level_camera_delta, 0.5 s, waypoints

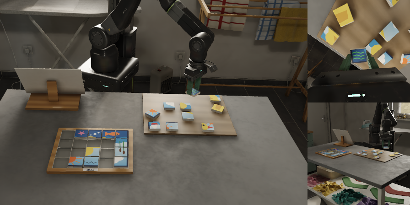R 228 787 1319, 0 100 0, -66 0 -75, 47. Base. Camera 862, 4 55 84, 100 -6 0

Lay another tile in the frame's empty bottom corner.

R331496406499471500495 B500500500
